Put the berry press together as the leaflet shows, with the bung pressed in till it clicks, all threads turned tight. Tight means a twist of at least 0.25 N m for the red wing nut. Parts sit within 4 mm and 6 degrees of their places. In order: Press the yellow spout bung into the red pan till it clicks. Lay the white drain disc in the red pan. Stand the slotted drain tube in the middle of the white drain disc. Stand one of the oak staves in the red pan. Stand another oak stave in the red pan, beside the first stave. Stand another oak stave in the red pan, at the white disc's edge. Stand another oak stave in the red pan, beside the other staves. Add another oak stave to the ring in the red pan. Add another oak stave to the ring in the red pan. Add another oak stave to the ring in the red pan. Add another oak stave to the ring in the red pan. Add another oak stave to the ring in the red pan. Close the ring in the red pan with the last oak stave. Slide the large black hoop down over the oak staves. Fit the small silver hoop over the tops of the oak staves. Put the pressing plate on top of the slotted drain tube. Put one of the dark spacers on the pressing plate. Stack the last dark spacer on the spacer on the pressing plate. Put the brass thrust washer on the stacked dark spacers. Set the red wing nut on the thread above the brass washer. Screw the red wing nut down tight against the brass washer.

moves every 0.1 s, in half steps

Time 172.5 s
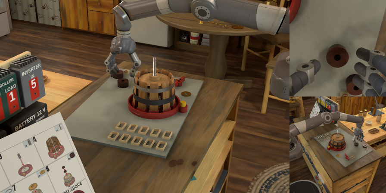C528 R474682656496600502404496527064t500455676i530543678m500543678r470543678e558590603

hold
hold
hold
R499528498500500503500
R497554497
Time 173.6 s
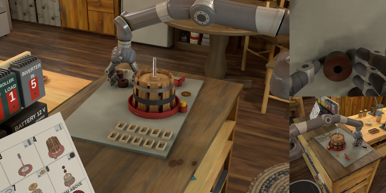C528 R474693656494600501404494527064t500455676i530543678m500543678r470543678e557595604

R500502500t500512500i500488500m500488500r500488500
Rt500512500m500487500r500488500
Rt500512500i500488500m500487500r500488500
Rt500501499i500501500m500499499r500500499
Rt500505498i500501499m500497498r500500499
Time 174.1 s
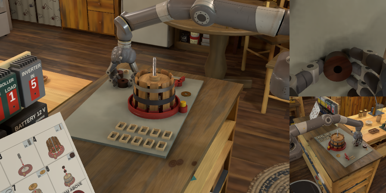C528 R474693656494600501404494527046t500464677i530530678m500533679r470530678e557595604

Rt500511496i500499499m500494497r500499499
Rt500514496i500495499m500492498r500496499
R500502500t500512497m500491498r500496499
Rt500511497i500495499m500486497r500495499
Rm500484497
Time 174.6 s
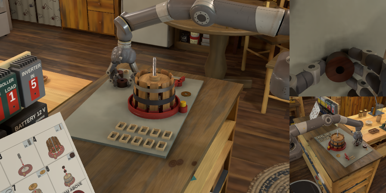C528 R474693656494600501404494527045t500468675i530528677m500536678r470528677e557596604

Rt500510498r500497500
Rt500511498i500498500r500498500
R500498500
R502476499
R503450495t500512497i500498500m500482496r500498500
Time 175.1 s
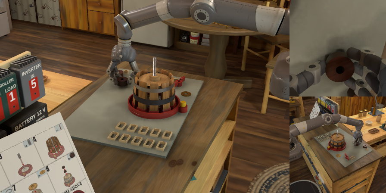C528 R474690656494600501404494527044t500469675i530524676m500536679r470524676e557594603

R516428478e503416463
R530422461
R537416447
R541416443500500500500
R544416444
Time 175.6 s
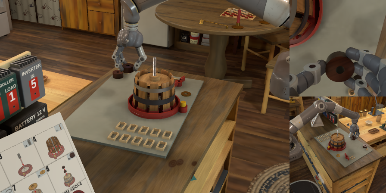C528 R483667644493600501404493527044t500469675i530523676m500536679r470523676e561566590

R544416444500500500500
R544418441
R546422440
R547424435
R549428434502500499500
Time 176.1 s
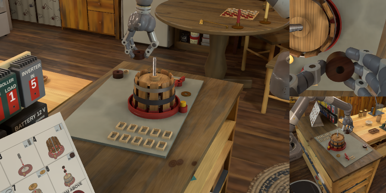C528 R494647629492600502404492527044t500469675i530523676m500536679r470523676e575541576

R552434429
R555442426e570438450
R555450426499500498500e571444457
R552460432e572452467
R536490453e544472481
